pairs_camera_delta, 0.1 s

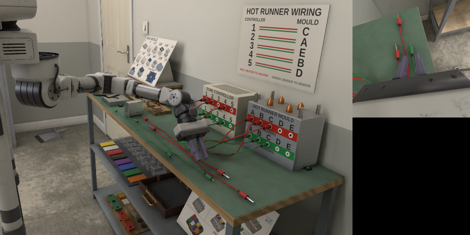R 84 130 1014, 33 88 -34, -87 14 -47, 19. Base. Camera 505, 3 -95 -32

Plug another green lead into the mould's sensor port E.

position x=+1 y=+2 z=-1 rotation rx=+0.0 ry=-0.1 rz=+0.0 | base forward=+0 left=+0 turn_left=+0.0
